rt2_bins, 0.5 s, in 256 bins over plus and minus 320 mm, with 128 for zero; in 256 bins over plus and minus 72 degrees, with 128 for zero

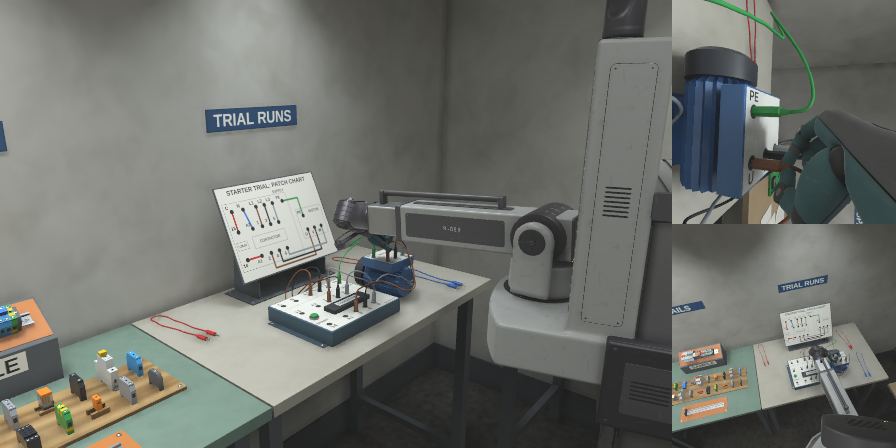R 497 -292 160, -66 -26 -71, 31 -95 7, 0, tips 15 43 101, 21 53 101, 6 33 75, -8 30 68, -17 31 61. Base. Camera -13 1204 667, 41 -87 -26, -91 -42 -1

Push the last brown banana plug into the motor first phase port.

0 128 128 126 128 128 128 255 128 129 127 128 127 127 128 128 127 128 128 127 128 128 127 128 128 128
